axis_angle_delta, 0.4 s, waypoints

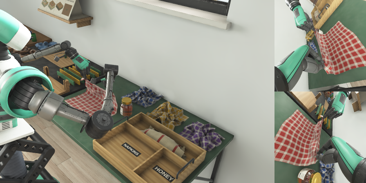R 537 -102 141, 27 -7 -96, 23 97 0, 0, tips 14 39 125, 16 53 126, 7 45 63, -10 43 56, -22 42 51. L 531 125 143, 27 5 -96, -17 99 0, 0, tips 15 -36 125, 18 -50 125, 6 -45 63, -10 -43 56, -22 -42 51. Base. Camera -244 -1051 888, 62 58 -52, 70 -71 5

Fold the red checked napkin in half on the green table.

right position: -2.3 0.0 -2.2; rotation: 0.20 0.96 0.18 4.8; thumb: 0.3 2.0 -0.8; index: 0.4 -2.0 -0.8; middle: 0.0 0.0 0.0; ring: 0.0 0.0 0.0; little: 0.1 0.0 0.0
left position: -2.5 0.0 -2.3; rotation: -0.08 0.73 -0.68 6.2; thumb: 0.1 -2.1 -0.8; index: 0.2 1.8 -0.8; middle: 0.0 0.0 0.0; ring: -0.1 0.1 0.0; little: 0.0 0.0 0.0
base: 0.0 0.0 0.0
